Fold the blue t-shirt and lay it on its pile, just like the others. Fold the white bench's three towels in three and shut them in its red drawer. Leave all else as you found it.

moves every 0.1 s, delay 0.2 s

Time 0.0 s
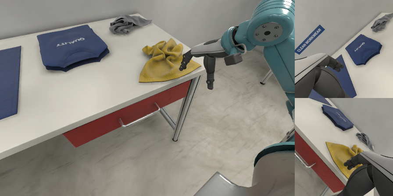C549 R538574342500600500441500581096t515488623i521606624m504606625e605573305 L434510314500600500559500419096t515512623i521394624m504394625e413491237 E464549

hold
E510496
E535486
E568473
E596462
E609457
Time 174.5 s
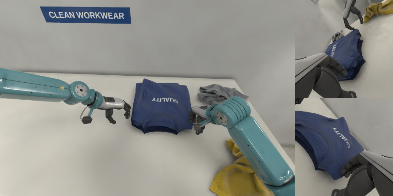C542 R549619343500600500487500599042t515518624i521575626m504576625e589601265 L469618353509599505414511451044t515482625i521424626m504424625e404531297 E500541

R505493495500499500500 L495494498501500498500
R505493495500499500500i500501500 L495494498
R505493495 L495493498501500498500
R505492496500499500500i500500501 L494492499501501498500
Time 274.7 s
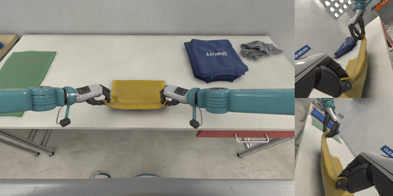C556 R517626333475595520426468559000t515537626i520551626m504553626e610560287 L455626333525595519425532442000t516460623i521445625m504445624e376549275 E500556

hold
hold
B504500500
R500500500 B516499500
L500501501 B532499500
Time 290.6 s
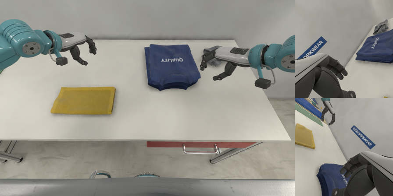C556 R556593344482597518432474569040t515519624i522575625m504575625e624519272 L441593365511597523459525413041t515481624i521425625m504425626e379556277 E500556

B489428500
R500500500 B488428500
B488427500
B488427500
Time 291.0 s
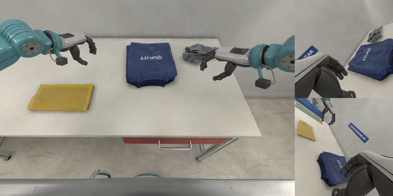C556 R556593344482597518432474569040t515519624i522575625m504575625e628519271 L441593365511597523458525413041t515481624i521425625m504425626e382556276 E500556

B489427500
B489428499
B489429499
B489430500
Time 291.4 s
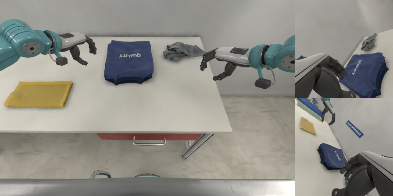C556 R556593344482597518432474569040t515519624i522575625m504575625e628519271 L441593365511597523458525413041t515481624i521425625m504425626e382556277 E500556

B489431500
B489433500
B490436500
B490439500
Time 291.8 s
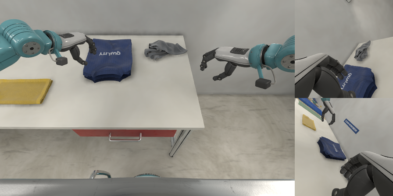C556 R556593344482597518432474569040t515519624i522575625m504575625e627519271 L441593365511597523458525413041t515481624i521425625m504425626e382556277 E500556

B491441500
B491444500
B492448500
B492452500
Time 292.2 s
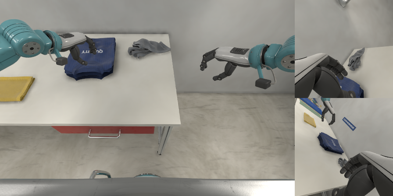C556 R556593344482597518432474569040t515519624i522575625m504575625e624519272 L441593365511597523459525413041t515481624i521425625m504425626e378556277 E500556

B493455500
B493459500
B494463500
B495468499
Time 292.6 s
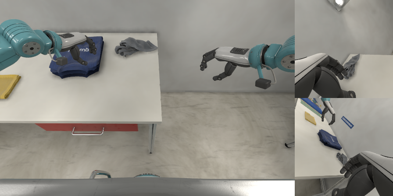C556 R556593344482597518432474569040t515519624i522575625m504575625e624519272 L441593365511597523459525413041t515481624i521425625m504425626e378556277 E500556

B496473499
B497477500
B497482501
B498487500
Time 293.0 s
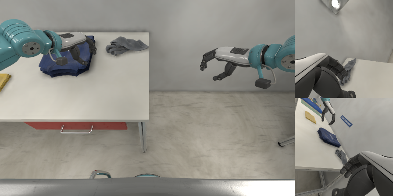C556 R556593344482597518432474569040t515519624i522575625m504575625e625519271 L441593365511597523458525413041t515481624i521425625m504425626e379556277 E500556

B498492500
B499496500
hold
hold
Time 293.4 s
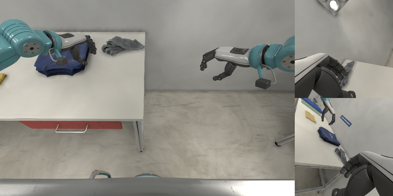C556 R556593344482597518432474569040t515519624i522575625m504575625e624519272 L441593365511597523458525413041t515481624i521425625m504425626e378556277 E500556

hold
B502496502
B507489506
B512480511
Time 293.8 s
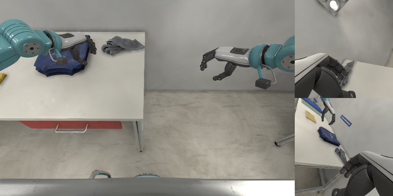C556 R556593344482597518432474569040t515519624i522575625m504575625e624519272 L441593365511597523459525413041t515481624i521425625m504425626e379556277 E500556

B518472516
B523464521
B527458524
B530453527
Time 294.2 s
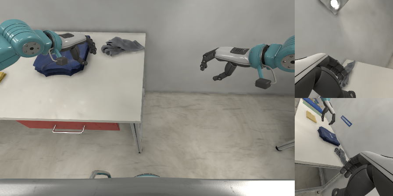C556 R556593344482597519432474569040t515519624i522575625m504575625e626519274 L441593365511597523458525413041t515481624i521425625m504425626e380556278 E500556

B533449529
B535446531
B537445533
B537444533
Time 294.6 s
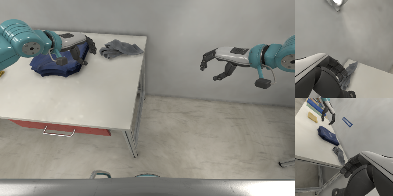C556 R556593344482597518432474569040t515519624i522575625m504575625e624519272 L441593365511597523458525413041t515481624i521425625m504425626e379556277 E500556

B537444533
B536446531
B533450530
B530454527
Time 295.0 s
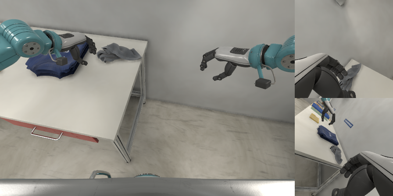C556 R556593344482597518432474569040t515519624i522575625m504575625e626519275 L441593365511597523458525413041t515481624i521425625m504425626e381556278 E500556

B527459524
B523465520
B518472516
B512480512
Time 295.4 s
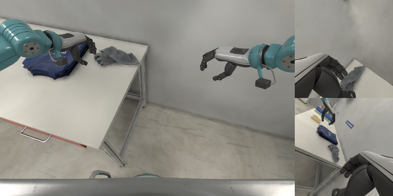C556 R556593344482597518432474569040t515519624i522575625m504575625e623519272 L441593365511597523458525413041t515481624i521425625m504425626e378556277 E500556

B507488507
hold
B502499502
B504499505
